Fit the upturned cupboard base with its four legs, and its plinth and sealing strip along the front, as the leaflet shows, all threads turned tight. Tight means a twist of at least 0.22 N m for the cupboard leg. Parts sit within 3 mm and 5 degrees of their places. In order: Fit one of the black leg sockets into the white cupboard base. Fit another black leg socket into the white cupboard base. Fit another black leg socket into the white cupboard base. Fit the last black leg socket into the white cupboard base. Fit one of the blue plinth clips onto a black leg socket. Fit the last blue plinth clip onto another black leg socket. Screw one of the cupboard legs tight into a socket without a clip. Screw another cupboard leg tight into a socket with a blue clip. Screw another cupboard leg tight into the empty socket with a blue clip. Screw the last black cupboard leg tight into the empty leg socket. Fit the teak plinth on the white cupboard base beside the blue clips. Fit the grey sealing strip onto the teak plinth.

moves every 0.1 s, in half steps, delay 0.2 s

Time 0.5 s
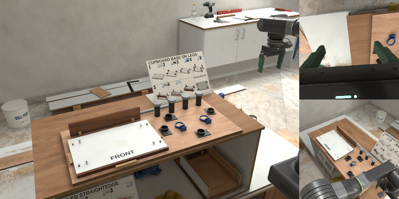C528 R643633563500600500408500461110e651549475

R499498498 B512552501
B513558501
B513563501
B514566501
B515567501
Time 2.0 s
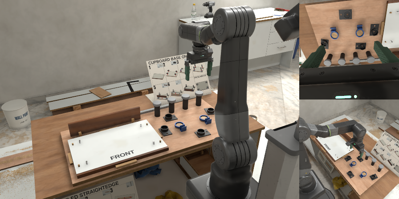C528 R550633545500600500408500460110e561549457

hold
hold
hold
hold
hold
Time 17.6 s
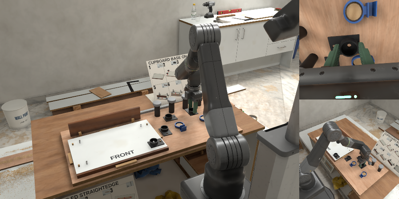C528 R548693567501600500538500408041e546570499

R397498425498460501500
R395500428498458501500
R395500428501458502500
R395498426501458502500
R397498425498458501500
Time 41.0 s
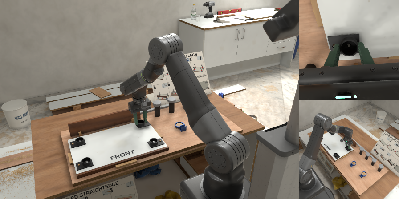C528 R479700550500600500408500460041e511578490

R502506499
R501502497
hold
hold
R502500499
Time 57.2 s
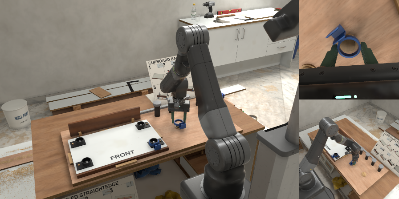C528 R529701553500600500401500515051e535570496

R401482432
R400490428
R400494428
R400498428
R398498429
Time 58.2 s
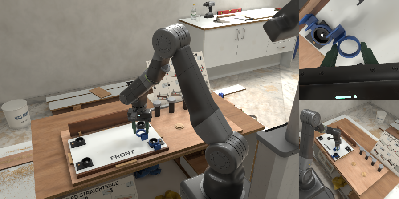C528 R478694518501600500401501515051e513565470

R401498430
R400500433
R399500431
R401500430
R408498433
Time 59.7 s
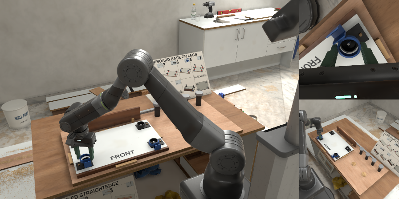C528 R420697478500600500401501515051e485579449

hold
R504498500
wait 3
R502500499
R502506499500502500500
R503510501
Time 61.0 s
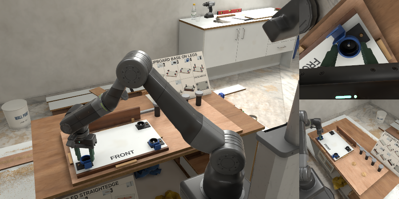C528 R420700478501600500401501515051e484580449

R502508499
R502510499
R502508499
hold
hold
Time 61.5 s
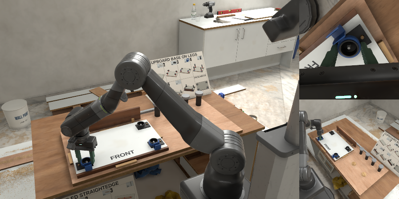C528 R420703478501600500401501515051e483582449

R502500499501502502513
hold
R502500499500500500500
hold
hold
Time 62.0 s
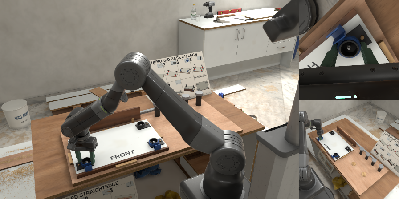C528 R420703478500600500401500516051e482582449

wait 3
R502480499
R505460502
R513438512500496500500
R524428527500492500500
R543428554500486500500
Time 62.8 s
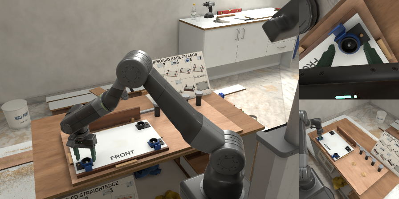C528 R421698479500600500401500515064e484580449

R561440577500480500500
R572456592500472500500
R578472596500466500500
R578486598500460500500
R578492598500458500500
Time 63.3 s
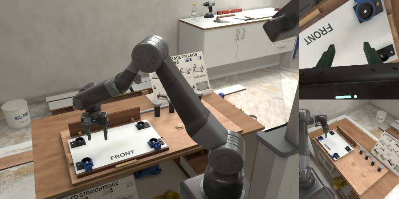C528 R435683497500600500400500496064e497570456

R579498600502456499500
R579498600502456499500
R578498598502456499500
R578498598500454500500
R579498600500454500500
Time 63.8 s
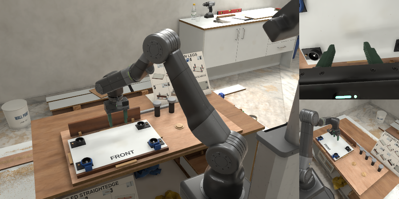C528 R455681524500600500409500458064e506568469

R579498600502456499500
R578498598502456499500
R580498597502456499500
R579498600502456499500
R578498598500456500500
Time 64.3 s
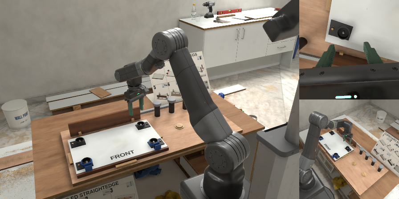C528 R476681551500600500434500425064e514571483

R574500593500460500500
R569500586502466499500
R557502572502474499500
R547502557500480500500
R533506539500488500500
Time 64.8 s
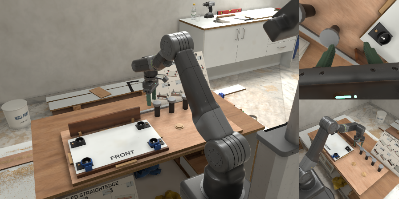C528 R496682577500600500465500406064e522578499

R520508524503494501500
R509504511
hold
hold
hold
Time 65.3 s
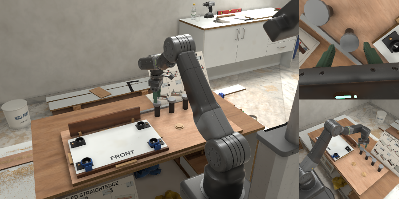C528 R502683585500600500473500404064e525582505

hold
hold
R499500496
hold
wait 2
R501512497
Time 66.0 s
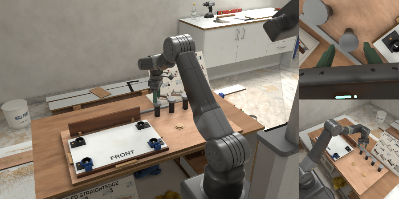C528 R502683585500600500473500404064e524582505

R501528497
R502542499
R502546499
R501540497
R501530497
R501514497
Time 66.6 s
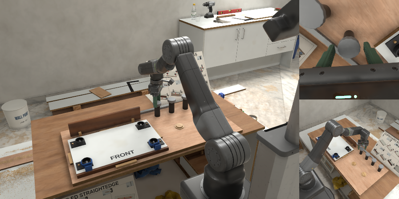C528 R502690585500600500473500404064e523585508

hold
hold
R500498500500500500475
hold
hold
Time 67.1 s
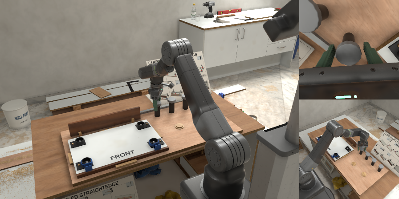C528 R502696585500600500473500404064e523587509

hold
R501498497
hold
hold
hold
R501482497
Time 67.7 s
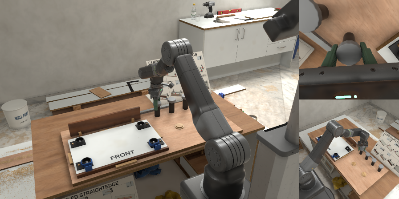C528 R502696585500600500473500404048e522587509

R498462494
R481448484500496500500
R458444470500490500500
R436454454500476500500
R421468443500462500500
R413480440500446500500
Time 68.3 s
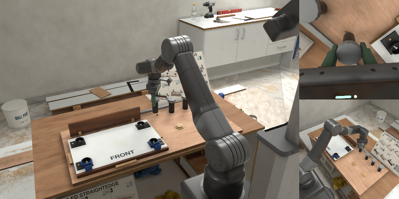C528 R497687582500600500476500403048e522582504

R413486438500432500500
R413492438500420500500
R413496438500414500500
R413498438500412500500
R415498439498412501500
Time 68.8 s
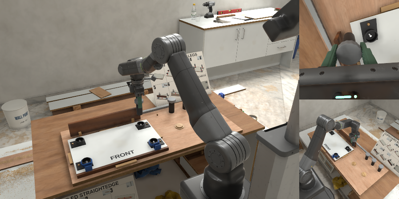C528 R474681566500600500530500405048e512579493

R415498439498412501500
R414498437501412502500
R413498438501412502500
R413498438500410500500
R415498439498410501500
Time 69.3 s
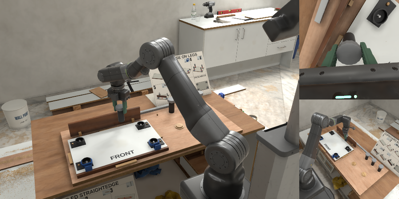C528 R450681549500600500591500458048e501580484

R415496439499412503500
R415498439501414502500
R415498439500414500500
R415500439500424500500
R419500442499436503500
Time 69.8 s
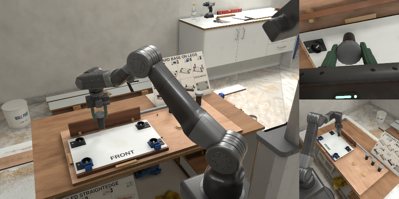C528 R426681533500600500592500539048e490585476

R430500449499452503500
R445502460500466500500
R464508474500482500500
R481512484
R495506493501498502500
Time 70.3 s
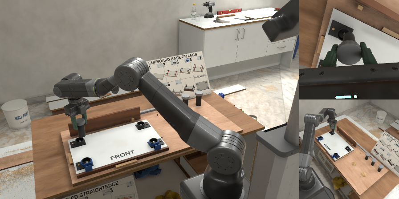C528 R406682519500600500558500581048e479594469

R501502497
hold
hold
hold
hold
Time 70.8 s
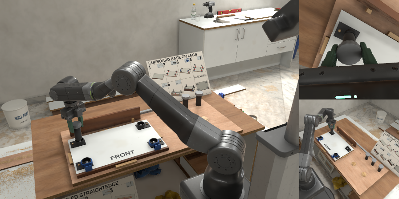C528 R403684517500600500556500583048e477596468

R507496501
hold
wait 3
R504502499
R504506499
R504508499
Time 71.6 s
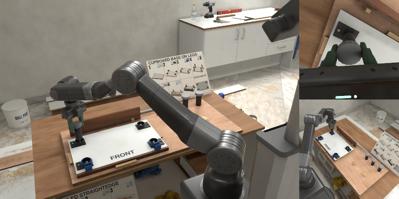C528 R403684517500600500556500583048e477596469

R502506499
R502506499
R502506499
R504506499
R504506499
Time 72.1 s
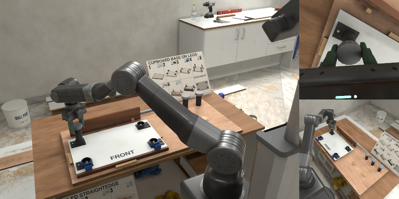C528 R403687517500600500556500583048e477597469

R502506499
R502506499
R502504499
hold
hold
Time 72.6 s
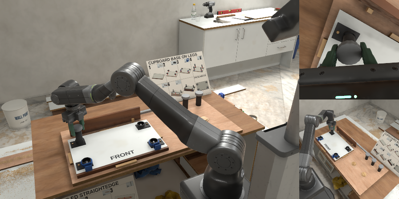C528 R403689517500600500556500583048e476598469

R504500499500532500500
R504500499500568500500
R504500499500596500500
R504500499500610500500
R504500499500618500500
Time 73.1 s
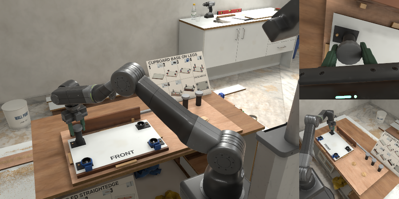C528 R403689517500600500580500561048e476598469

R504500499500620500500
R504500499500620500500
R504500499500618500500
R504500499500618500500
R504500499500620500500
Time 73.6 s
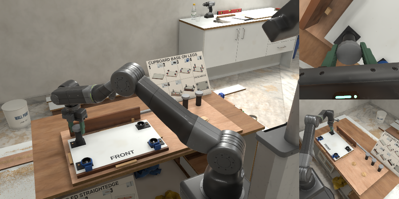C528 R403689517500600500590500457048e476598469

R504500499500620500500
R504500499500618500500
R504500499500618500500
R504500499500620500500
R504500499500620500500
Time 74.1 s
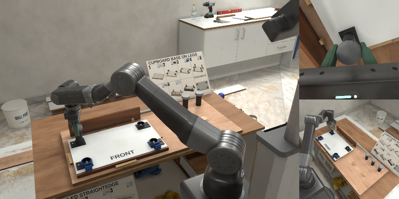C528 R403689517500600500503500400048e476598469

R504500499500618500500
R504500499500618500500
R504500499500620500500
R504500499500620500500
R504500499500618500500
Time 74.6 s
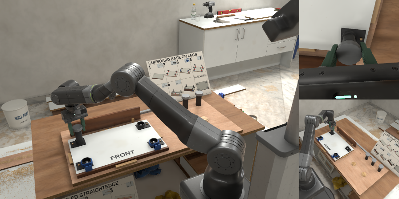C528 R403689517500600500412500453048e476598469

R504500499500618500500
R504500499500618500500
R504500499500618500500
R504500499500618500500
R504500499500618500500
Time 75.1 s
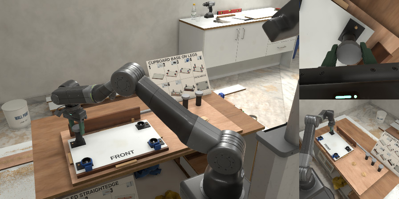C528 R403689517500600500418500558048e476598469

R504500499500616500500
R504500499500602500500
R504500499500582500500
R504500499500548500500
R504500499500518500500
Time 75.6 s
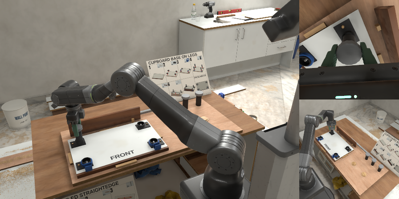C528 R403689517500600500506500600048e476598469

hold
hold
R504500499500498500510
R504500499500498500508
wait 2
R502498499500494500500
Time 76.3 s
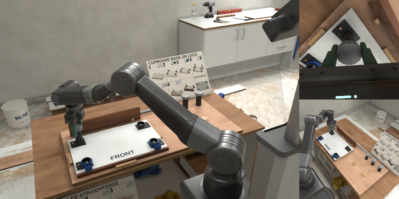C528 R403689517500600500520500598048e476598469

R502496499500468500500
R502496499500436500500
R502498499500406500500
R504498499498390501500
R504498499498384501500
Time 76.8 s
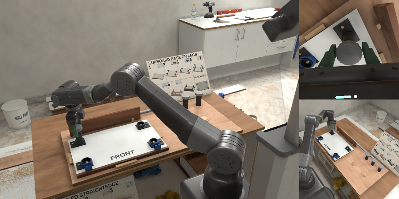C528 R403689517500600500496500600056e476598469

R502496499501382502500
R502498499501380502500
R504498499500380500500
R504498499500382500500
R502498499500382500500
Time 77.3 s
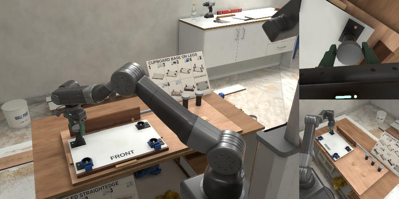C528 R403689517500600500410500544056e476598469

R502498499500382500500
R502498499500382500500
R502498499500382500500
R504498499501382502500
R504498499501380502500
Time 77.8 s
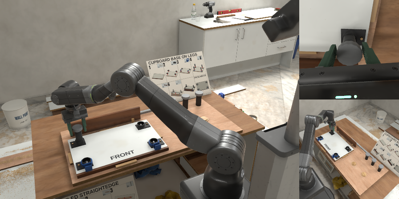C528 R403690517500600500420500440056e476598469

R502496499500380500500
R502498499500382500500
R502498499500382500500
R504496499500382500500
R504498499501382502500
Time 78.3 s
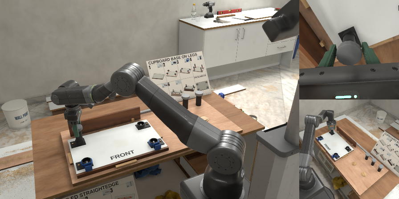C528 R403690517500600500518500402056e476598469

R502498499501382502500
R502498499500382500500
R502498499500382500500
R502498499501380502500
R504496499501380502500
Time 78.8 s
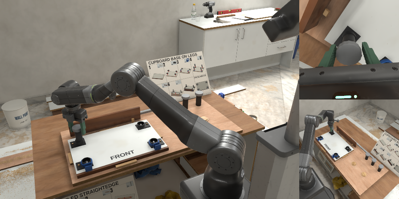C528 R403689517500600500596500472056e476598469

R504498499500384500500
R502498499500398500500
R502498499500418500486
R504498499501454502500
R504498499501484502500
